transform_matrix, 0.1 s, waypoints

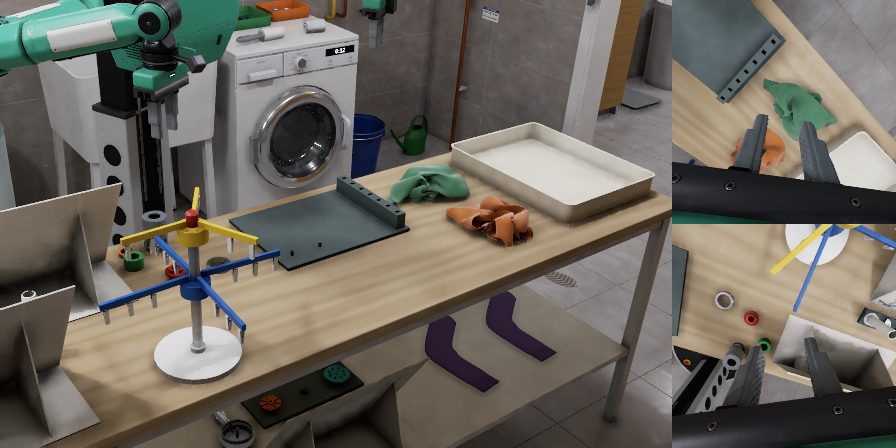R 475 -539 417, 1 0 -100, 11 -99 0, 38. L 547 187 429, 0 0 -100, -18 98 0, 31. Base. Camera 1459 -1650 1017, -42 77 -48, 87 50 4
right matrix: 0.994 0.107 0.005 0.475 0.107 -0.994 0.000 -0.539 0.005 0.001 -1.000 0.417; gripper: 0.038
left matrix: -0.984 -0.179 0.000 0.547 -0.179 0.984 0.004 0.187 0.000 0.004 -1.000 0.429; gripper: 0.031
base: 0.000 0.000 0.000

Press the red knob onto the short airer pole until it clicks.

done
